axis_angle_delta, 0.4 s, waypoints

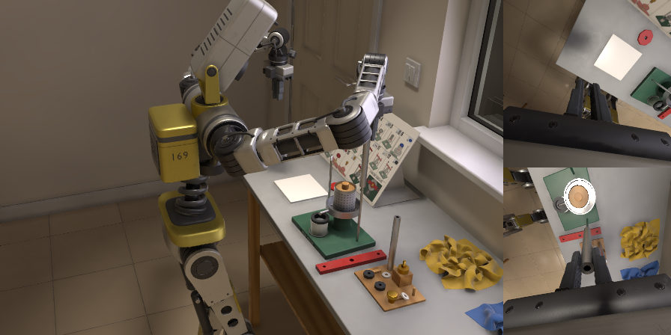R 448 -170 380, 0 0 -100, 100 1 0, 18. L 370 335 322, 0 0 -100, 33 -94 0, 12. Base. Camera -305 -1435 1074, 27 83 -48, 95 -31 -1

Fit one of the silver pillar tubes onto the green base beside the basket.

right position: 0.0 0.1 -13.1; gripper: 0.0
left position: 0.0 0.0 0.0
base: 0.0 0.0 0.0
